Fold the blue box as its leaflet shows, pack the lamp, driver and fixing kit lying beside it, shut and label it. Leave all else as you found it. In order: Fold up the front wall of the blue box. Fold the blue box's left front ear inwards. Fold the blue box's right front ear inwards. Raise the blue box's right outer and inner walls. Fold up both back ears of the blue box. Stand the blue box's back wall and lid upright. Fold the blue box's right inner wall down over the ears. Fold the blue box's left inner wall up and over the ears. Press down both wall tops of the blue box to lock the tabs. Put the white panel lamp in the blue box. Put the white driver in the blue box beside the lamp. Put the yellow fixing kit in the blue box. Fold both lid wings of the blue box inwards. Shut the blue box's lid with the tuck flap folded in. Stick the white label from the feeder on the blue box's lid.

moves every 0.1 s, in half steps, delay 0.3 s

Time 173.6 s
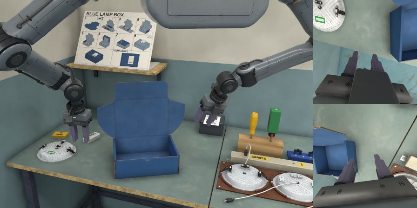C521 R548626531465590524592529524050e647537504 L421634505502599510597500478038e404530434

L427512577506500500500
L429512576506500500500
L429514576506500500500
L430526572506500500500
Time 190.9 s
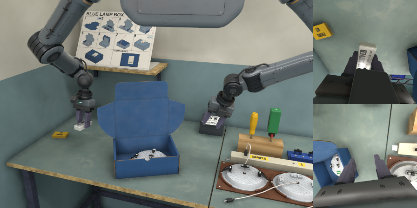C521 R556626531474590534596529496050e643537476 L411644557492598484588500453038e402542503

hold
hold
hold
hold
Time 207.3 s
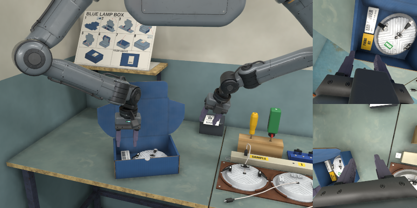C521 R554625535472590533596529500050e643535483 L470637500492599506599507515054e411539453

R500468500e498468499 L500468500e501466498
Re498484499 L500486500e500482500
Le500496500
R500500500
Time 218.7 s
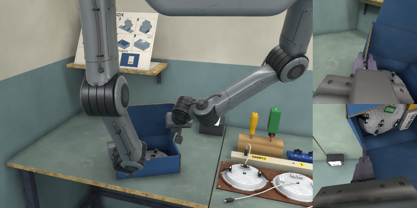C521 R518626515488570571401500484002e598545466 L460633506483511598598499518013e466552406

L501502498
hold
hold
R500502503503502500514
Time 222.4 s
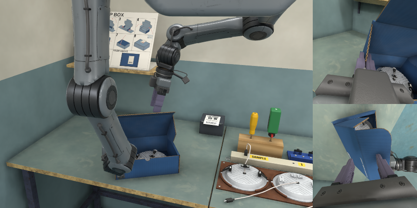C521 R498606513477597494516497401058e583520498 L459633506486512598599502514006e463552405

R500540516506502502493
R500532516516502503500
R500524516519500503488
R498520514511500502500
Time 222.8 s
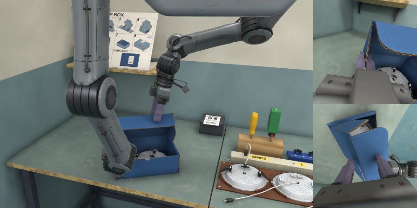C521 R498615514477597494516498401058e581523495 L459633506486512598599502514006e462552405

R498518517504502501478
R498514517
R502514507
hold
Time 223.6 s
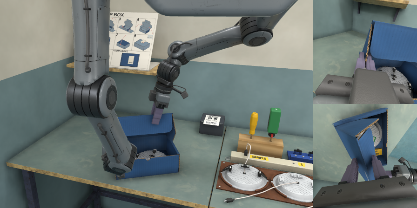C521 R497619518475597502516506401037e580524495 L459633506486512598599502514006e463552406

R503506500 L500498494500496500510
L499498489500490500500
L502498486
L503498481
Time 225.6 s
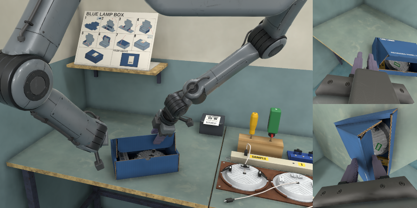C521 R499636508465579550517558420038e586533486 L444624484485552584598500518016e437534376

R505500491468502494500
R502498491466500494511
R502498489466500494500
R502498489464500493500
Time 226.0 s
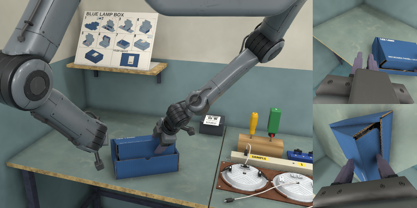C521 R499639506466583545518553417062e587534484 L444624484485552584598500518016e437534376

R503498487464500493500
R503502487464500493500e479494506
R503514487468500494500e466496502
R502528489473500495500e459500496
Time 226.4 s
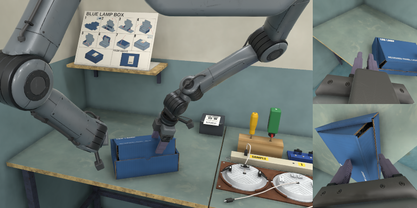C521 R500638504471593522520528406071e588534484 L444624484485552584598500518016e437534376

R502538489476500495500
R501538493478502494500
R501526496485502495500
R501516498
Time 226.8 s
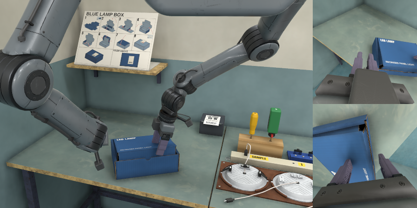C521 R500643501475597501521507402071e579534484 L444624484485552584598500518016e437534376

hold
R501504498500500500500
hold
hold
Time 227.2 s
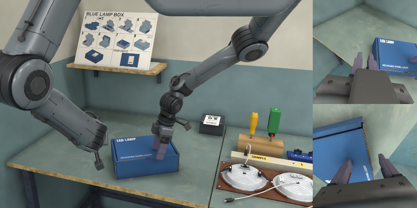C521 R500647501477597495520500402071e573534482 L444624484485552584598500518016e437534376

R502480504500498500500
R502454507500496500500
R499430510
R499422504
R500448500
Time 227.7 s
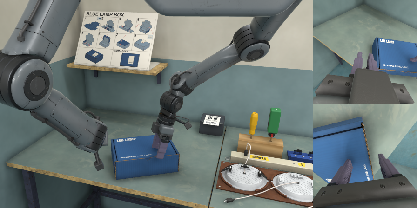C521 R501642501477597495522500402070e576533485 L444624484485552584598500518016e437534376

hold
hold
hold
B501500499
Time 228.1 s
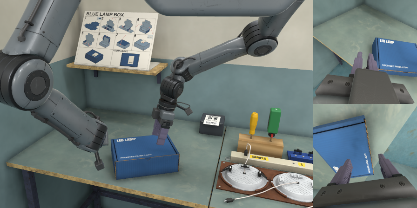C521 R501631502477597495522501402070e582531488 L444624484485552584598500518016e437534376

B508503492
B520508480
L496498507500500500500 B533512466
B544516454
B552518447
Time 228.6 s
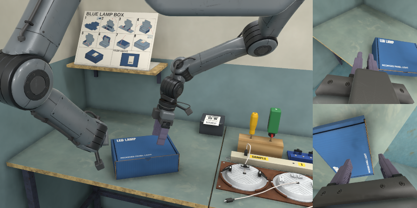C521 R501632504477597495520500402070e582531490 L444624487486552584599500516016e434534382

B555519444
L502500501 B553518446
B547516451
B538513460
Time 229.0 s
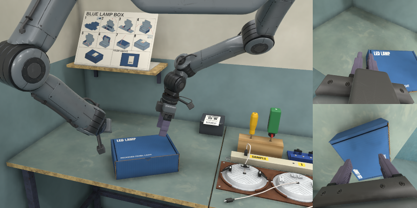C521 R506631527476597499506501400070e585531502 L447624519498552585600500502016e421534418

B527509472
B513505487
hold
hold
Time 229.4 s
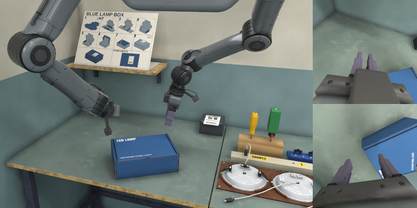C521 R514631549476597502492501400070e588531512 L454624549510552585599500488016e415534449

hold
hold
hold
hold
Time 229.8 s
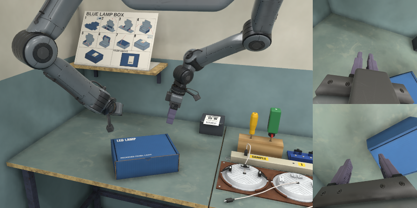C521 R515632550476597502491500400070e588531512 L455624551511552584599500486016e415534450

R514500502497524513497
R527500505492546525500
R539502504492554527500
R533500508494554529500
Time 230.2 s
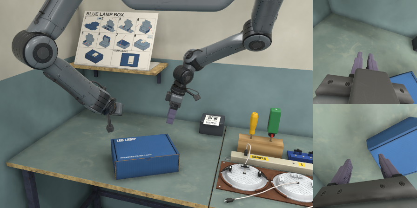C521 R515631551473596504484499401070e591532510 L455624551511552585599500486016e415534450

R533500505492554530500
R534500506492554530496
R533500508491554529500
R532500506491554529500
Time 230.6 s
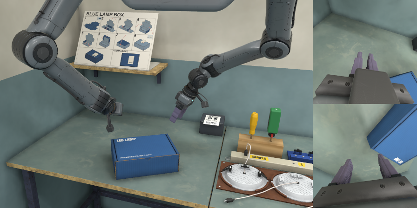C521 R523631552456589512447485417067e604537497 L455624551511552584599500486016e415534450

R533502505494554529500e528514434
R533502505494554529497
R532500506492554527500
R532500506492554527500
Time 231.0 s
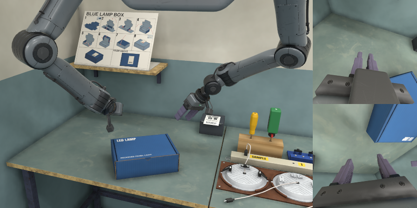C521 R531631553445579528423466446063e612541483 L455624551511552584599500486016e415534450

R532500506494556529500
R533500505494556529497
R530500505492554530500
R532500506491554529500
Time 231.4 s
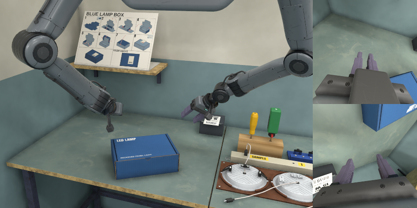C521 R538631555445569547418446483060e613544469 L455624551511552584599500486016e415534450

R533500508492554527500e478512452
R532500506492554527497
R532500506492554527500
R532500506494554529500
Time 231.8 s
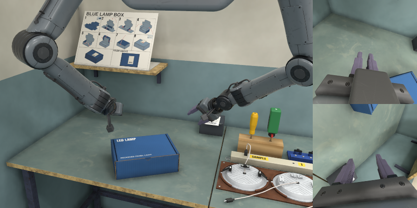C521 R545631556454561564433429520057e609547456 L455624551511552584599500486016e415534450

R532500506494554529500
R533500505492554527497
R532500506492554527500
R532500506492554527500e449508480
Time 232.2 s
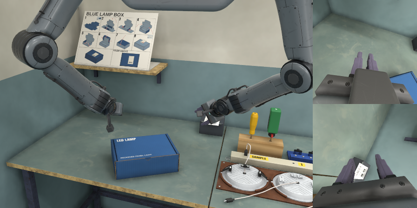C521 R552631557470557576464419546054e600550447 L455624551511552584599500486016e415534450

R532500506492554527500e448508484
R532502509492550525500e446508492
R523522522495532515500e460508521
R515544537499512504500
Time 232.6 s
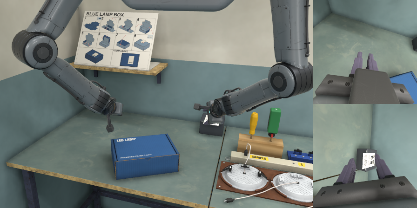C521 R560631559490558581504419559051e589551442 L455624551511552584599500486016e415534450

R514552544
R513548540
R509530523
R502510507
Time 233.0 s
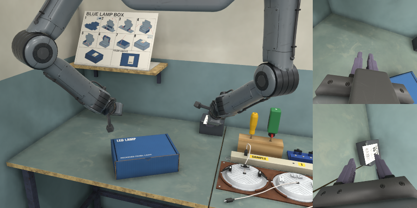C521 R564639566498559581518421559051e582553451 L455624551511552585599500486016e415534450

hold
hold
hold
hold
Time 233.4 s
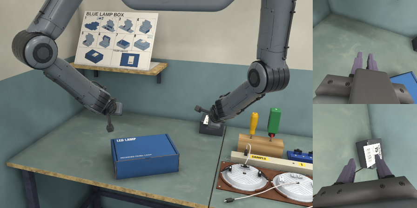C521 R565643569498559580518421559051e581553456 L455624551511552584599500486016e415534450

hold
R500502497
hold
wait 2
R509518526
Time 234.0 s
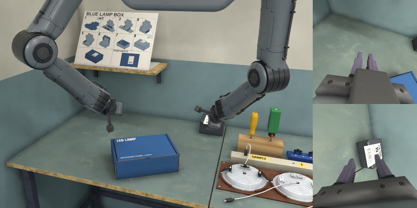C521 R565643568498559580518421559051e581553456 L455624551511552584599500486016e415534450

R515534550
R515522558
R513510543
R512502526
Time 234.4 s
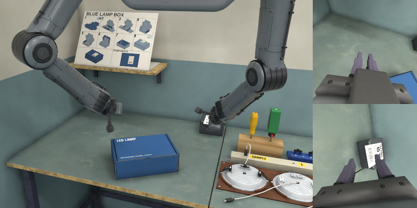C521 R567647574498559581518421559051e579553465 L455624551511552584599500486016e415534450

R507494517
R502490510
R502490504
R500494500
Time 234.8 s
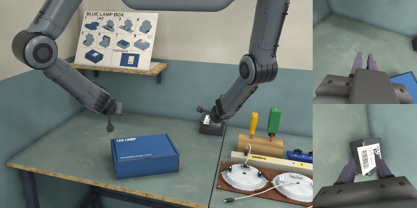C521 R569648581498559581518421559051e579552473 L455624551511552585599500486016e415534450

hold
hold
R500500500500500500460
R500500500500500500460
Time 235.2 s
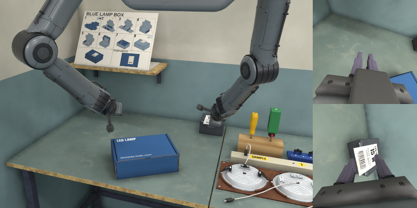C521 R569646581498559580518421559051e579552472 L455624551511552584599500486016e415534450

R500500500500500500460
hold
R500498500500500500461
hold
hold
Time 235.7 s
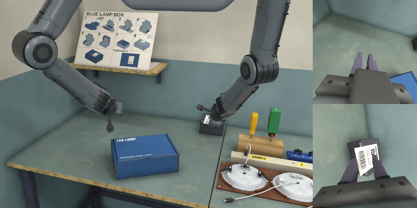C521 R569647580498560580518421559025e579552472 L455624551511552584599500486016e415534450

hold
R503504508
R502492504
R502476501
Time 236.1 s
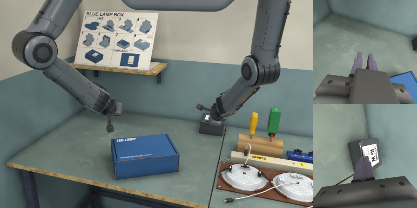C521 R569645580498559581518421558001e580552470 L455624551511552584599500486016e415534450

R498454490e522504453
R494440479
R492430469
R490428472
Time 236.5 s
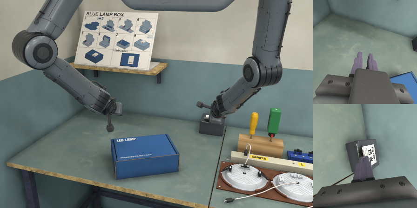C521 R569640581498559580518421559000e582553465 L455624551511552585599500486016e415534450

R494454482
hold
hold
hold
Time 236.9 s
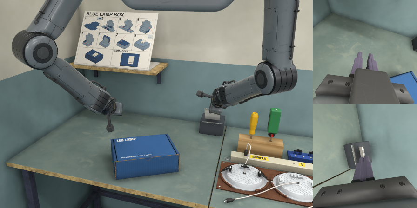C521 R567627574498560580518421559000e585553452 L455624551511552584599500486016e415534450

R464496471502492501500 L501502480488518511500
R426492441500484500500e500496455 L503506463475534523503
R407494427500482500500e498494451 L497506455471540528500
R417492434500484500500e494494452 L503506457469540526500
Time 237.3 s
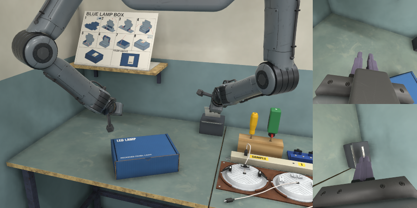C521 R565626573496559581517421559000e585553450 L456624550514556582598503481016e412532450

R419492435500484500500e491494455 L504506456469540526500
R413492432500482500500e489492458 L503506457469542526500
R413492432500482500500e489492461 L503506457469542526500
R415492434502484501500e489492464 L503506457471540528500
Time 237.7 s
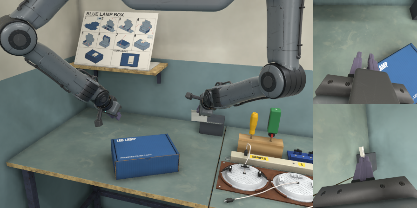C521 R545624557486560579509421561000e584551439 L456626539522576561586514450019e398523457

R416492432502484501500 L504508456471540528500
R417492431500482500500 L504508456469540526504
R416492432500482500500 L503506457469540526500
R416492435500484500500 L504506456469540526500
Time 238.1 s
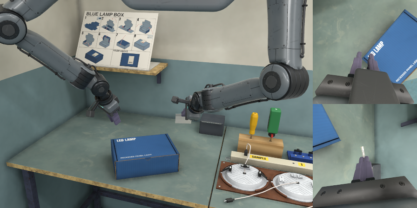C521 R526622542475559577501421561000e581550430 L456627529520592535562516423019e390519468

R416492432500484500500 L504508456469540526500
R416492432500482500500e486492483 L503508460471538525500
R416492432500482500500e486494485 L503504476481524516500
R422498437500484500500e479494487
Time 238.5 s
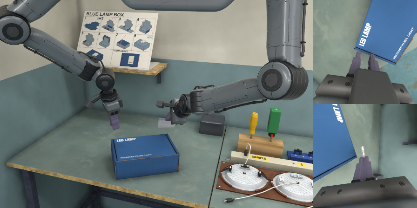C521 R507620527466559573493421561000e577547424 L456628520506599508533506406023e391522477

R449528461499490502500e479502503
R484560488e482508524
R505570494e486510528
R507568480
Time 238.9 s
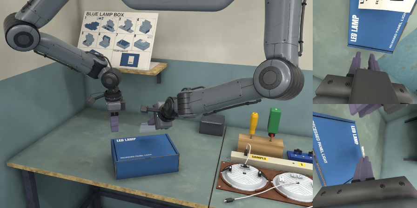C521 R491622514458559568486421560000e573547422 L456629516500600500522500402023e395526479

R507562474
R506554478 L509502502
R503542484 L548518512
R504530490 L591538521
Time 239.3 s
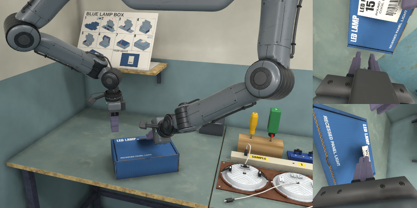C521 R492637510457559568487421560000e569548427 L457629516500600500522500403023e395526479

R505518494 L612548523
L607550524
L592550522
L573546516
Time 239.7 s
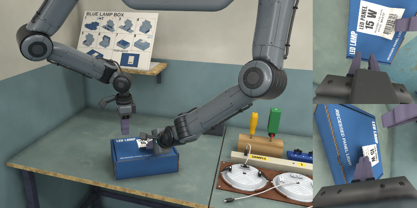C521 R492643508457558569487420559001e567549429 L473636520500600500522500403023e408538481

L543540508
L517532504
L504518501
hold
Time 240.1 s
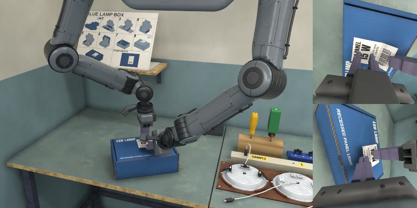C521 R493643508457558569487420559001e567549429 L489646524500600500522500403023e422546488

hold
R506504500497500497515
R506502500
R506500500
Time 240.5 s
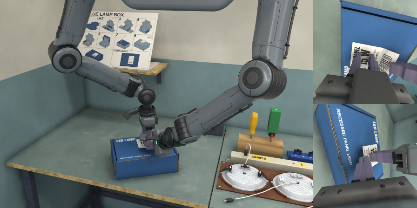C521 R493643508457558569487420559001e567549429 L489648524500600500522500403023e423546489

R506498500
R506498490
R510494477
R513492458
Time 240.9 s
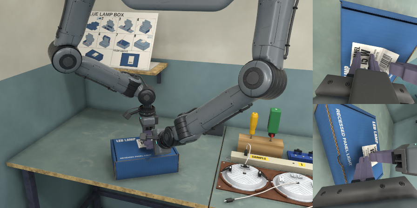C521 R493643508457559569486421559013e567549429 L489648524500600500522500403023e423546489

R515486455500502500514
R534474442e543482450
R556464432500500500531
R572454435 L501496498
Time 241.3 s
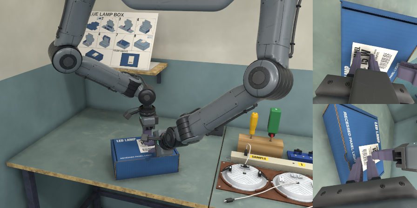C521 R495641501458560568486421560029e570547423 L489648524500600500522500403023e423546489

R571450448 L504486490
R546468471 L508486460
R515488492 L512496434
L508512448
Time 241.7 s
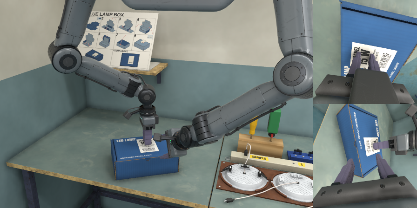C521 R509632487458560568486421560060e586539409 L490646523500600500522500403023e423546488

L506522478
L503516497
L501506498
L501492498
